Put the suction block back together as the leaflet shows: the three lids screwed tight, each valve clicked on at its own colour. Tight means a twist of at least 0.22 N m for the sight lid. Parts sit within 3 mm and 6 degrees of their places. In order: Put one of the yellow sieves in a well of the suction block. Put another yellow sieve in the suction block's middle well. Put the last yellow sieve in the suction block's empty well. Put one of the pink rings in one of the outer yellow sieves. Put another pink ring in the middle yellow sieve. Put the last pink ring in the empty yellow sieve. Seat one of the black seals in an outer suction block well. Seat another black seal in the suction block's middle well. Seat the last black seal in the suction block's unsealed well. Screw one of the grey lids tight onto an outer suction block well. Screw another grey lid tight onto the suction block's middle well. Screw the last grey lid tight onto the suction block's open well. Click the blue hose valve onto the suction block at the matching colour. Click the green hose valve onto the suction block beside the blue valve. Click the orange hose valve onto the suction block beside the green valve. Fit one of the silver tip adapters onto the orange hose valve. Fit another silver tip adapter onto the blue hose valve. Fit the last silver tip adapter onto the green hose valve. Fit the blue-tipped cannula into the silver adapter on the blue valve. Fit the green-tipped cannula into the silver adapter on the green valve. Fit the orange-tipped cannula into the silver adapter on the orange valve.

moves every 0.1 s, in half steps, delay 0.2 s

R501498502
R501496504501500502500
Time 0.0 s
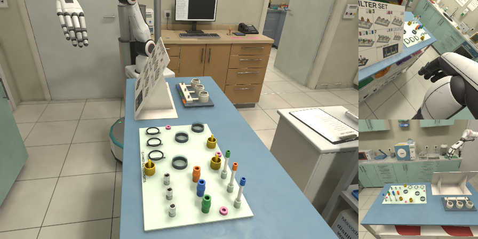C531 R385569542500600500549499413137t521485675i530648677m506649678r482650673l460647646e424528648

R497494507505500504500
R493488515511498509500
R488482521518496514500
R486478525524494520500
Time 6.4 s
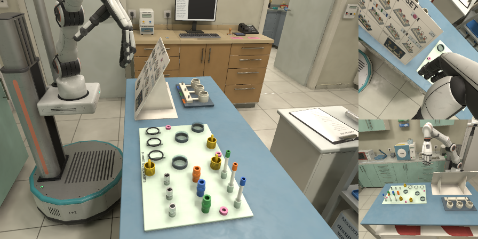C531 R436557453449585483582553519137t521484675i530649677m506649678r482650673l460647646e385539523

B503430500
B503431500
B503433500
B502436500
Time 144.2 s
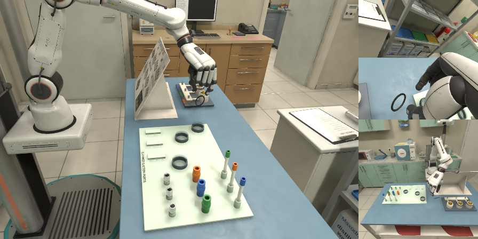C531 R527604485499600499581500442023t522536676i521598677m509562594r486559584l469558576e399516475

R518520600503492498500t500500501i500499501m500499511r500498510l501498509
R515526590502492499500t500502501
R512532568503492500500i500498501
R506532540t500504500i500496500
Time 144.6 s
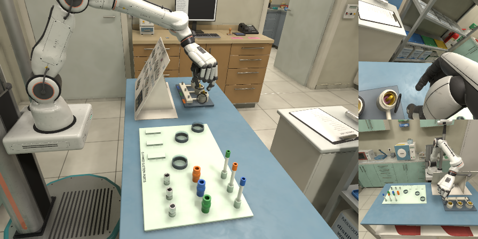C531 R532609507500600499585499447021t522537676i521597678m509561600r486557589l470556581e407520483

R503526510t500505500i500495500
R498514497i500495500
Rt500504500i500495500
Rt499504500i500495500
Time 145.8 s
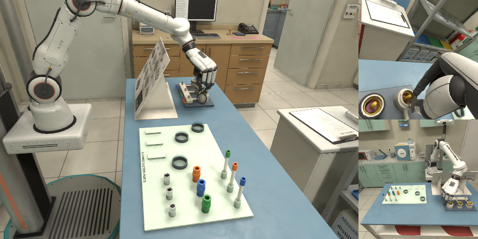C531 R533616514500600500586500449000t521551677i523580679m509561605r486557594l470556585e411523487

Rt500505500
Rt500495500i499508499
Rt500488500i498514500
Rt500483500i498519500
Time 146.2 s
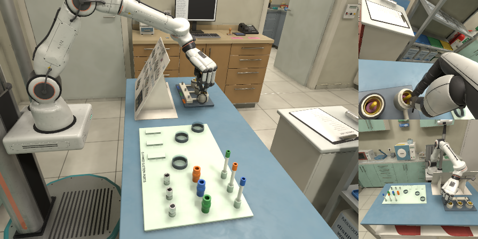C531 R533616514500600500586500449000t521556677i524575679m509561605r486557594l470556585e411523487

Rt500482500i499519500
Rt500482500i499519500
Rt500487500
hold
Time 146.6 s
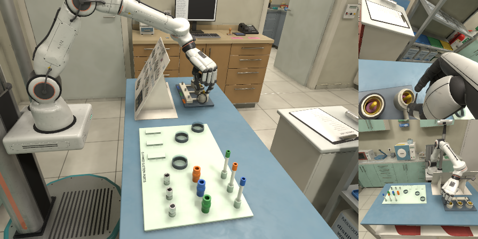C531 R533616514500600500586500449021t521537677i522596679m509562605r486557594l470556585e411523487

hold
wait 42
R498498497
R498498494506502501500
R499500488510502503500
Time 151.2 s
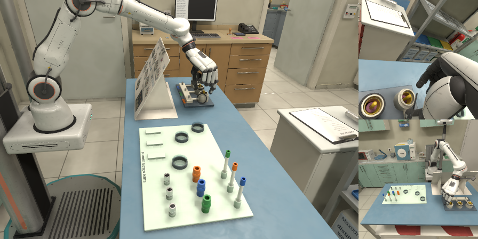C531 R533616514500600500586500449036t521527677i521606679m509562605r486557594l470556585e411523487

R498502484515504504500
R495506479522506506500
R494506475526506508500
R497506475526506508500
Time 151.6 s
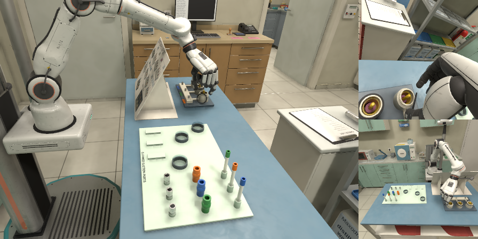C531 R533616513498600507585505448036t521527677i521606679m509562605r486557594l470556585e411522485

R498504477523504508500
R497502482519504506500
R498500487514504502500
R497500492508502501500
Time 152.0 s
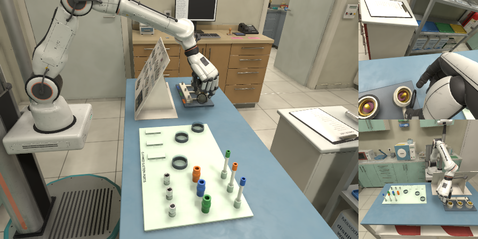C531 R532618509493597525582520447036t521527677i521606679m509562605r486557594l470556585e411521480

hold
hold
R499498498
hold
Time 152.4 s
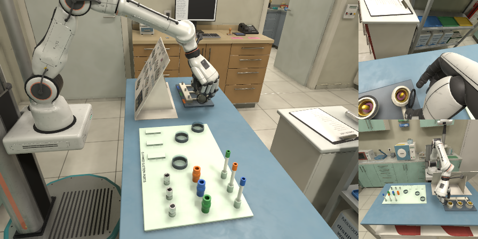C531 R532618508492595532581525447036t521527677i521606679m509562605r486557594l470556585e411521478

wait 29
R497508500500498500500
R497520500502498499500
R499528498502498499500
R499526498502498499500
R497522500
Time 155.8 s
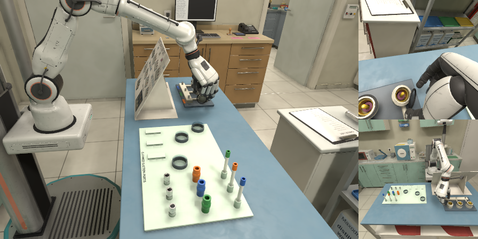C531 R532621508491595532582525448036t521527677i521606679m509562605r486557594l470556585e412521478

R497512500
R499506498
R499500498
hold
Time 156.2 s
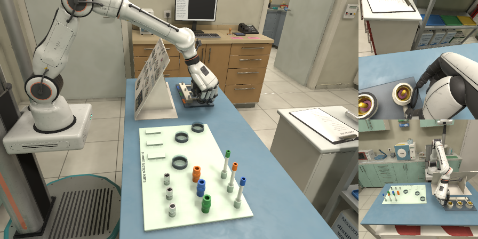C531 R532625508491594532582525449036t521527677i521606679m509562605r486557594l470556585e413522478

hold
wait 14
Rt500508500i500493500
hold
Rt500507500i500492500
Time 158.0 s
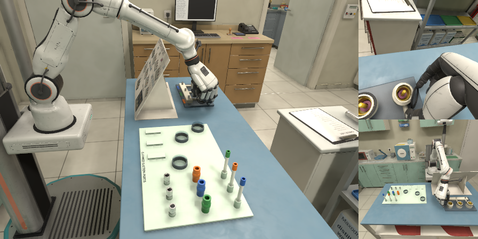C531 R532626508492594532582525449036t521527677i521606679m509562605r486557594l470556585e413522478

Rt500501499i500496499
Rt501505499i501493498m500500498r500501498l500500498
Ri501493498m500500495r500500496l501500496
Rt501507499r500500496
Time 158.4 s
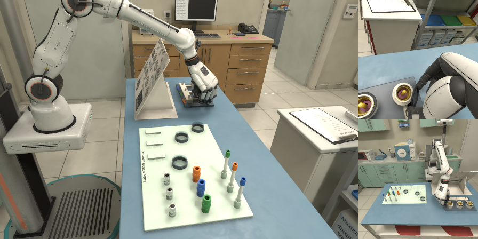C531 R532626508492594532582525449028t521531677i521601679m509561605r486557594l470556585e413522478

Rt500506499m500500495r500500496l501501496
Rm500500495r500500496l501501496
hold
R499492498m500501497r500501497l500501497
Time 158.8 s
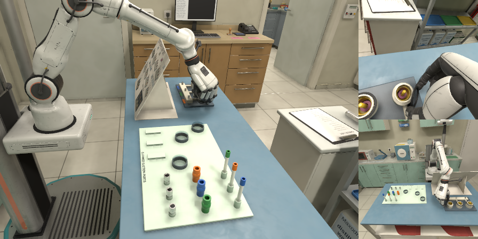C531 R532626508492594532582525449028t522532677i522600678m509562599r486557589l470556580e413522478

R499482498
R499470498
R497460500m500500499r500502498
R499456498
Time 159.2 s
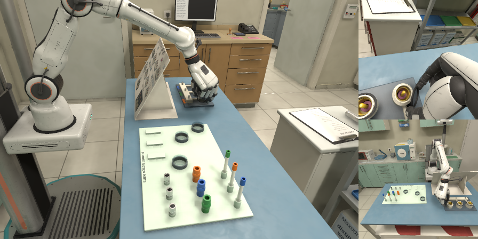C531 R532623508492594532582525449028t521532677i522600678m509563595r486558585l470557577e413522478

R499462498
R499478498
hold
hold
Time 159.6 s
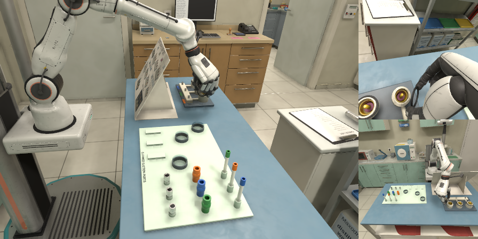C531 R532616508492594532582525449028t521532677i522600678m509562594r486559584l470557576e411521478

hold
hold
R498498501496498501500
R501496504491498501500
R501496509485496503500
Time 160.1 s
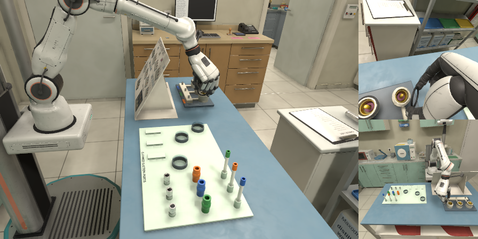C531 R532615508492594532582525449028t521532677i522600678m509562594r486559584l470557576e410521478

R502496513478492504500
R503496518471490504500
R504496519467490506500
R505496521466490507500
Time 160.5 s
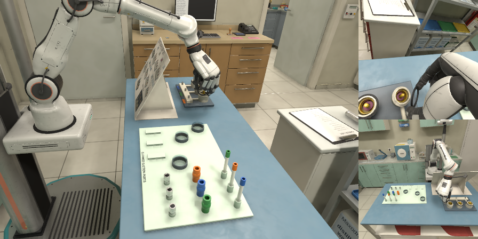C531 R533615509489597521584521449028t521532677i522600678m509562594r486559584l470557576e413522481

R505496521465488506500
R502498520466488505500
R502498520466490505500
R502500520466490507500
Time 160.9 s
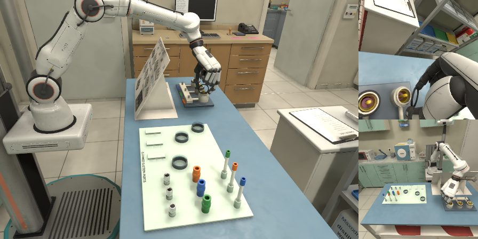C531 R534614512483598496587513452028t521532677i522600678m509562594r486559584l470557576e419528488

R504500519466488507500
R502500516469490505500
R501500514474492504500
R501500509481494504500
